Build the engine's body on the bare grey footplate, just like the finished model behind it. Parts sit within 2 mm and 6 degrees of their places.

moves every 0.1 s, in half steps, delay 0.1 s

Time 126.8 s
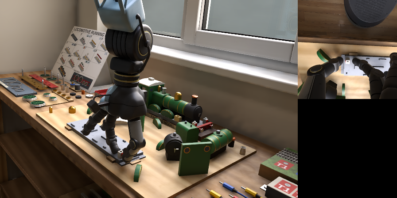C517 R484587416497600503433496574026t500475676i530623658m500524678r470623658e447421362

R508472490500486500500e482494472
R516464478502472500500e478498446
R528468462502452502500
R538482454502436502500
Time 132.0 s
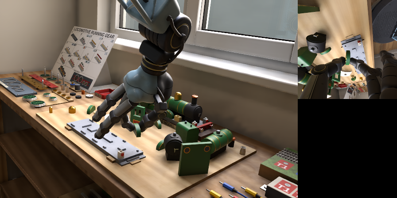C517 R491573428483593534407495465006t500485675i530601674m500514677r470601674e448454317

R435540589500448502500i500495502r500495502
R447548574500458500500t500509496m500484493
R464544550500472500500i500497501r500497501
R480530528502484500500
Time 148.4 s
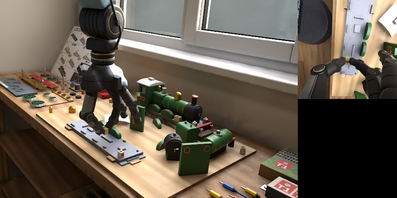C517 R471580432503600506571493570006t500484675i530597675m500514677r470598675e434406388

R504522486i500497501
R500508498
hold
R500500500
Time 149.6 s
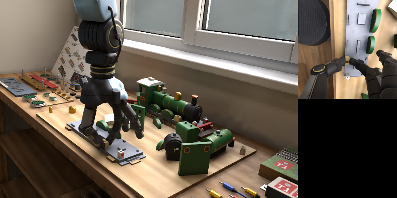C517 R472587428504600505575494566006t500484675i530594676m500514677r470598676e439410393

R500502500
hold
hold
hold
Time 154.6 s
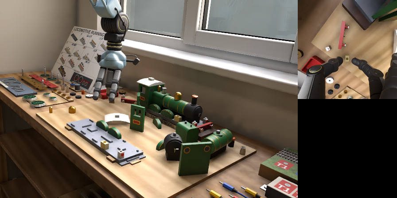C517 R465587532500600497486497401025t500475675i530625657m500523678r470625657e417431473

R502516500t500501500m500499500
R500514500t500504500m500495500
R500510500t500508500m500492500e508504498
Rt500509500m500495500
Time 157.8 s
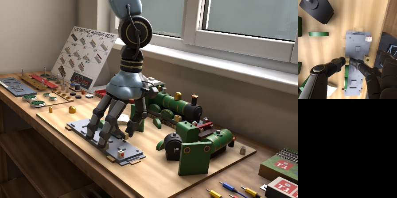C517 R485585438496600497425495434006t500484675i530595676m500514677r470594676e433413430

hold
R502502500498500500500
R502506500498502502500
R500508500
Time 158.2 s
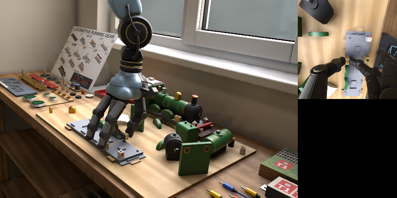C517 R485585438496600496425495434006t500484675i530595676m500514677r470594676e433414431

R500508500
R500506500
R500506500
hold
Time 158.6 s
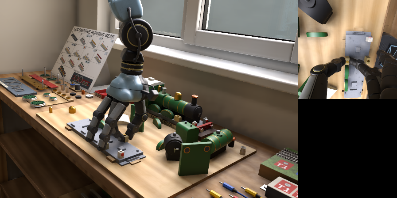C517 R485587438495600496425494434006t500484675i530595676m500514677r470594676e434415432

hold
hold
R500502500t500505498m500492497
R500504500t500499500m500499500
Rm500501500
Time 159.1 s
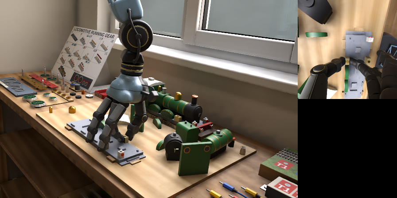C517 R485588438495600496425494434007t500483675i530595676m500514678r470594676e435415432

Rt500499500
Rt500499500m500501500
Rt500499500
Rt500495500i500502499m500505500r500502499
Rt500494500i500515492m500507500r500515492
Ri500517491m500505500r500517491
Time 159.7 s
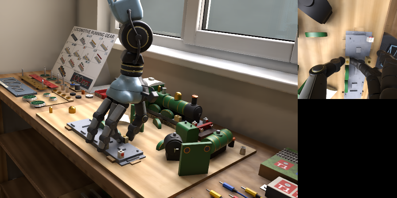C517 R485588438495600496425494434014t500480675i530596676m500518678r470595676e435415432

Ri500516490r500517490
Rt500499501i500516489r500515489
R500496500t500496501i500513490m500503500r500513490
R500490504500498500500i500510492r500510492
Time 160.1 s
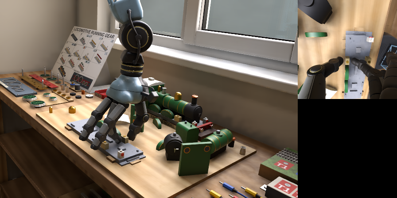C517 R485588438495600496425494434023t500476676i530620661m500522678r470618662e435415432

R498470516500496500500m500503500
R498444536500494500500r500503498
R493422566500490498500
R491412596500484498500
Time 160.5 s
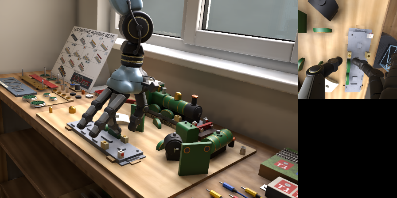C517 R484578445496600496427494431028t500473676i530624657m500525678r470625657e427410433

R489418620500480498500
R489432632502478500500e454484526
R489456634502476500500e474500532
R491478636502476500500e488514542
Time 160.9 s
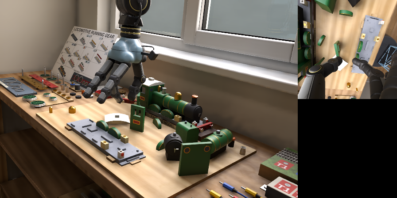C517 R482565467497600496437495423029t500473676i530624657m500525678r470624657e417406437

R489496638502476500500e496526552
R487504638502478498500e500530556
R489516636504478498500
R489534638504476498500
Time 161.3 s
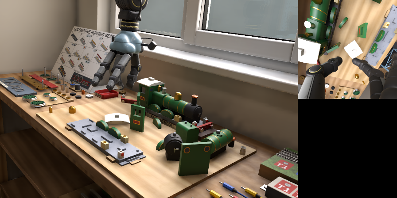C517 R480564498499600496452496412029t500473676i530624657m500525678r470624657e416412450

R491556636504476500500
R491574634504478498500
R491578620504480498500
R491572600504484498500
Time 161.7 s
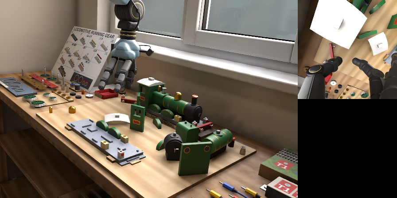C517 R478578525499600497466497406029t500473676i530624657m500525678r470624657e420427466

R495554568502488498500
R498532538
R500514516
R502504504502500500500
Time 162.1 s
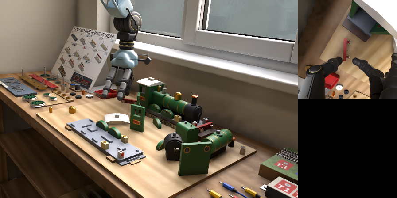C517 R477585535500600497471498404029t500473676i530624657m500525678r470624657e421435473

hold
R500500498502500500500
Re506498492
hold
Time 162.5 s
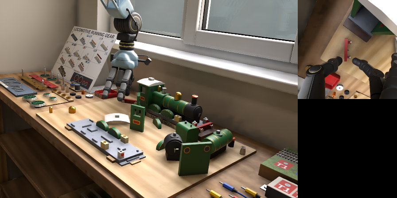C517 R477586535500600498471499404029t500473676i530624657m500525678r470624657e421435473

R502500498
hold
R500508500
R502516500500498500500
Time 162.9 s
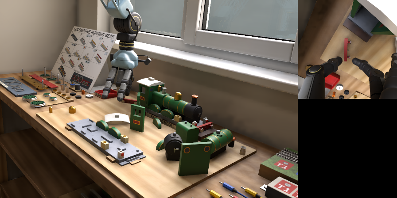C517 R477586535500600499471499404029t500473676i530624657m500525678r470624657e422435472

R500522500
R500520500t500502500m500498500
R500518498t500506500m500495500
R500512500
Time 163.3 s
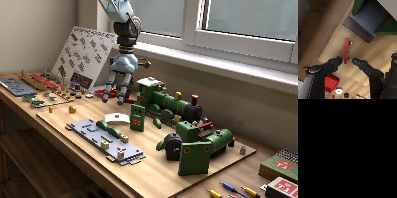C517 R477590535500600499472499404025t500474676i530624657m500523678r470624657e423438474

R500506500t500506500m500495500
Rt500502499m500497499
Rt500505498i500496503m500491497r500498502
Rt500508497i500493506m500486495r500493506
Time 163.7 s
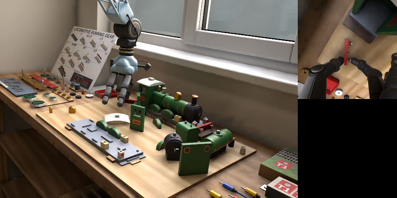C517 R477591535500600499472499404018t500478676i530624657m500520678r470624657e423438474

Rt500509497i500492506m500486495r500492507
Rt500510497i500492506r500491507
R498498498500496500500i500492506r500492506
R494496496500492500500t500509497i500492505r500492506
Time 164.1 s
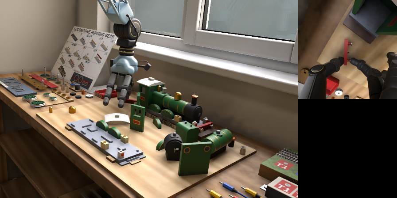C517 R477591535500600499473499404016t500479676i530614665m500518677r470614666e423438474

R486494492500480500500i500492505r500492505
R478496488500468500500t500508497i500492505
R474496486500460500500i500492505m500488496r500497502
R474500484500460500500i500492505r500495503
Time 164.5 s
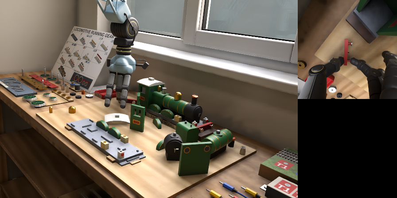C517 R473590533501600499492499400016t500479676i530604671m500519678r470606671e423435472

R482502490500472500500i500491504r500495503
R488506494500484502500i500493503r500497501
Rm500489496r500498501
R500502498500498500500t500505498m500491497
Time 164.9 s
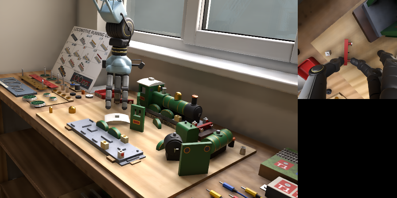C517 R471591531500600499506499400016t500480675i530595676m500519678r470602673e424434470

Rt500502499i500501500m500497499
Rt500499500i500502499m500501500r500501500
Rr500501500
Rt500499500m500501500
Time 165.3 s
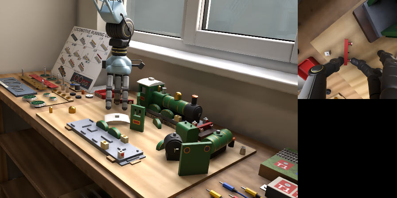C517 R471591531501600499507499400018t500478676i530597675m500520678r470603673e423434470

Rt500499500
Rt500497500m500503500
Rt500494500i500509496m500505500r500507495
Ri500515492r500508495
Ri500516490r500515489
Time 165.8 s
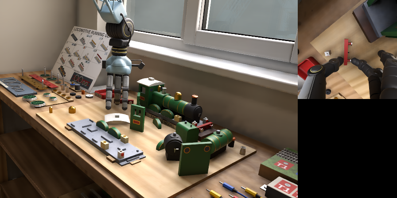C517 R471591531501600499506499400026t500475676i530602673m500524678r470605672e423434470

Ri500516489r500515489
Ri500513490
Ri500510492r500509492
Rr500505496
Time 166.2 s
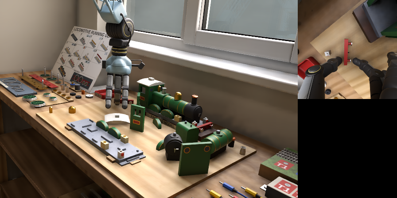C517 R471591531501600499506499400030t500472676i530620661m500526678r470619662e423434470

Rr500505496
hold
Ri500501499r500503497
hold
R500496500r500503497
R500490500
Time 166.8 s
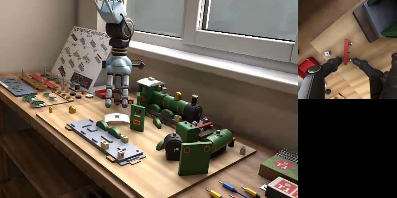C517 R471591531501600499506499400031t500472676i530624657m500526678r470622659e423434470

R500470498500498500500t500496500m500504500r500504496
R500444498500494500500t500493500m500507500
R500420498500482500500t500490500m500510500e492456462
R500410500500464500500t500489500m500511500r500503497
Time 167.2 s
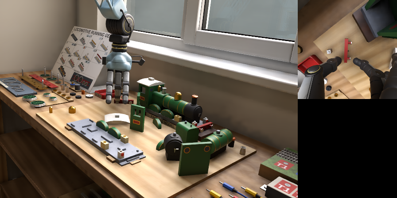C517 R471583531501600499509499400039t500468676i530624657m500530678r470622660e421428466

R502408500498444502500t500488500m500512500
R502412500498426502500t500488500m500512500r500503497
R504426500500414502500t500487500m500512500
R506450500500408502500t500487500m500512500
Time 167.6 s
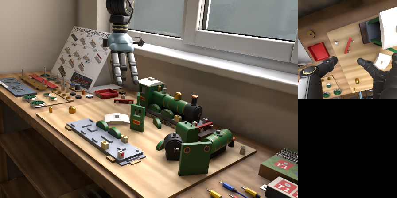C517 R471567531501600499542498409062t500457676i530624657m500542678r470621660e421422459

R506474500500406502500t500487500m500512500r500503497e532496462
R506490502500406500500e538504468
R506496500500406500500
R504500500500406502500r500503497
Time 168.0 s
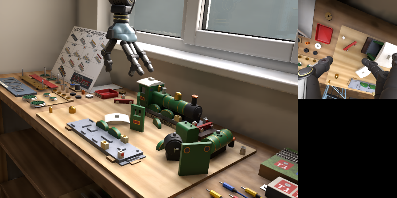C517 R472560531501600499589499454090t500443676i530624657m500556678r470620661e427420451

R504502502500406502500
R504502500500406502500r500503497
R504500500500406500500r500503497e540516472
R504500500500406500500r500503497
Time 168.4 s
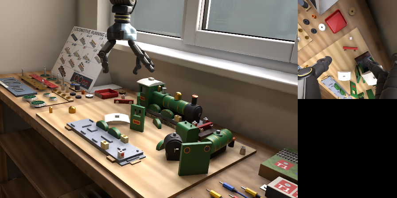C517 R473560532501600500596499526093t500441676i530624657m500557678r470618662e436422444

R506500500500406502500r500503497
R504500500498406502500r500503497
R504500502498406500500r500504496
R504500500500406500500e538524474
